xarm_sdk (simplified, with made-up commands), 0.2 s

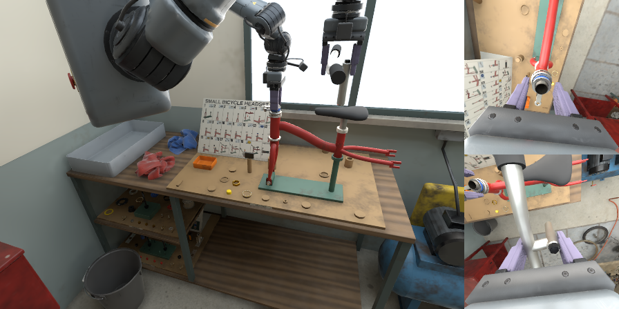R 515 -240 539, 0 0 -100, 64 -77 1, 61. L 508 1 381, 0 0 -100, -77 -64 0, 49. Base. Camera -79 -694 698, 42 75 -50, 85 -52 -6
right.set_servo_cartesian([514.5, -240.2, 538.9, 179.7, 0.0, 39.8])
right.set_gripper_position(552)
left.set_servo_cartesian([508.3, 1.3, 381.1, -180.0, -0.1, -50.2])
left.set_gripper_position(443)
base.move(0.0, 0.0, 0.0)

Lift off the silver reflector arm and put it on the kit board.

right.set_servo_cartesian([514.8, -240.3, 540.7, 179.8, 0.0, 39.9])
right.set_gripper_position(461)
left.set_servo_cartesian([508.2, 1.4, 381.1, -180.0, -0.2, -50.3])
left.set_gripper_position(81)
base.move(0.1, 0.2, 0.0)
